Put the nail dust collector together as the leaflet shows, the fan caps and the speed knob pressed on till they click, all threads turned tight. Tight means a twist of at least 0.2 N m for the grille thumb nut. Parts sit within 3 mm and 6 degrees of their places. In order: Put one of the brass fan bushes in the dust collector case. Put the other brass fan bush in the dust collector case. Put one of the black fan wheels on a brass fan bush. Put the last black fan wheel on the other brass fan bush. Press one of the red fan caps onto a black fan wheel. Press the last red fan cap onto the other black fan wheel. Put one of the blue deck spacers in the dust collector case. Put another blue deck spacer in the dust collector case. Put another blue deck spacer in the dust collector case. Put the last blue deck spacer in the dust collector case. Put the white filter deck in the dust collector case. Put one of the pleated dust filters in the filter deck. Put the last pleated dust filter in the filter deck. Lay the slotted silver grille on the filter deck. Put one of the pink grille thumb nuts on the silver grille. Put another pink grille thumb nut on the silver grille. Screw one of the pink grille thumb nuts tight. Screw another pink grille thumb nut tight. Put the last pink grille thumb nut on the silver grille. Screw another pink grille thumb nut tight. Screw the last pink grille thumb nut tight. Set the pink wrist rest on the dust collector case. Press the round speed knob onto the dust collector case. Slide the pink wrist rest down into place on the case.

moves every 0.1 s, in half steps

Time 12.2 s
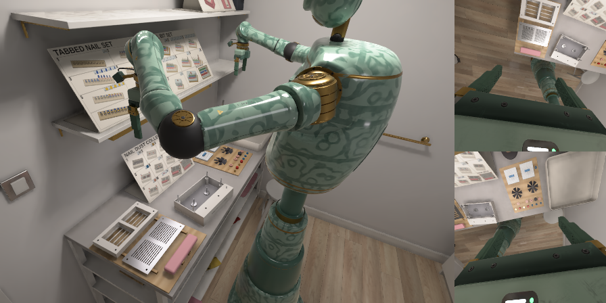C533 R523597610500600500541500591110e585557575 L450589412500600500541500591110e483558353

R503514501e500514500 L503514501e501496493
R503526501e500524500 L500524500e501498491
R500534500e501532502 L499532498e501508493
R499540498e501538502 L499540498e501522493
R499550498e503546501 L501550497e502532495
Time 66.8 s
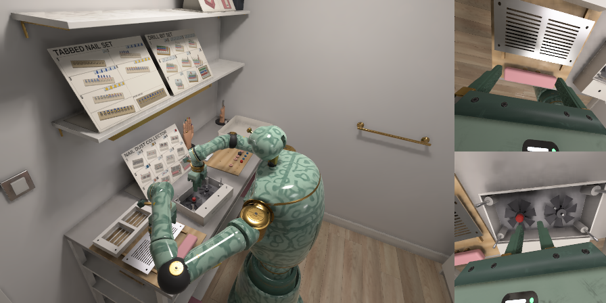C533 R475717494499600500543500590029e518674552 L450708412500600500541500591110e475666346

R559484588e565492582
R563498591e573500579
R563508591e578510572
R561512594e585514567
R561512594e592514562
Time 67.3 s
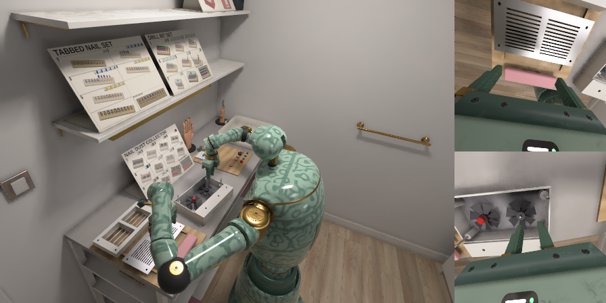C533 R490716518499600499543501590029e538675572 L450708412500600500541500591110e475666346

R563514593e595514554
R563514591e601512548
R563514593502498499500e604510540
R563512593e605508531
R563514591
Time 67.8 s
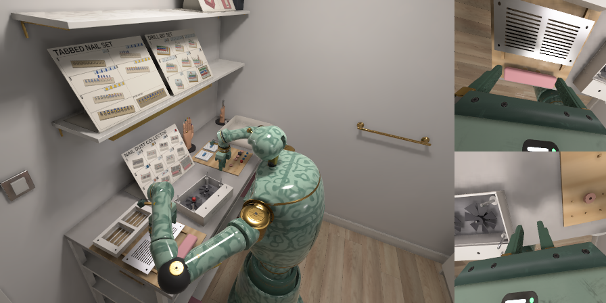C533 R507720542499600500542501591029e565679584 L450708412500600500541500591110e475666346

R561514592
R561514594
R563512593
R563512591
R560514590
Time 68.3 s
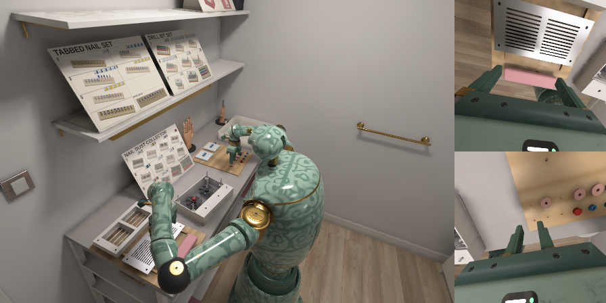C533 R523723567500600499542501591029e592676586 L450708413500600500541500591110e475666346

R561516592
R560518590
R555522583502498499500
R545528568
R531528544
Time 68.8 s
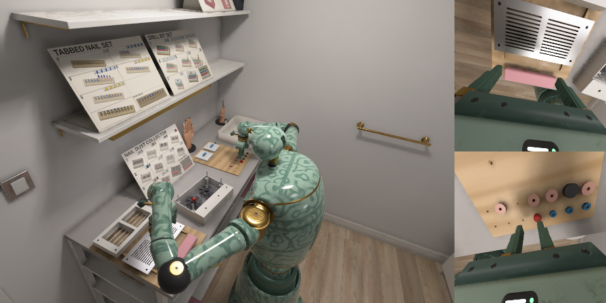C533 R537729589500600500541500591029e609670582 L450708412500600500541500591110e475666346

R515520520500500500500
R504512505
R500506500
hold
hold
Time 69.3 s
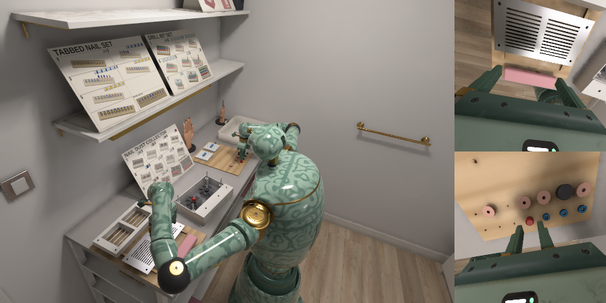C533 R539733592500600500541500591029e610670582 L450708413500600500541500591110e475666346

hold
hold
hold
R501498497
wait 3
R500514500
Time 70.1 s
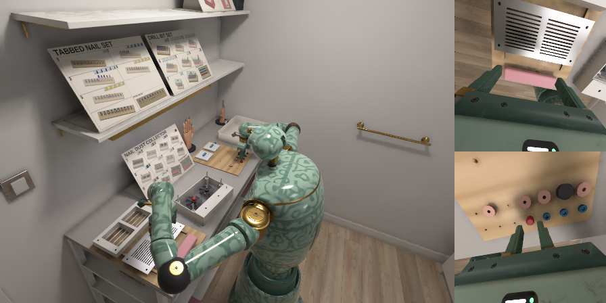C533 R539733592500600500541500591029e610669582 L450708413500600500541500591110e475666346

R500528500
R500532500
R500528500
R502524499
R502520499
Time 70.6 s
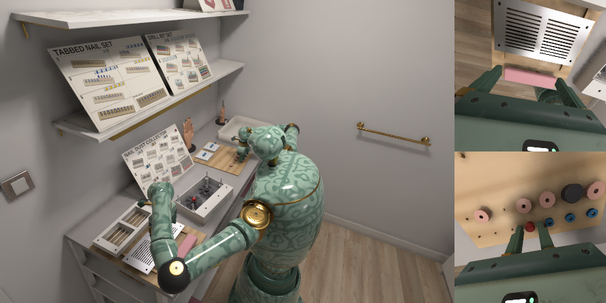C533 R539741591500600500541500591029e609671582 L450708413500600500541500591110e475666346

R500512500
hold
hold
R501498497500500500471
hold
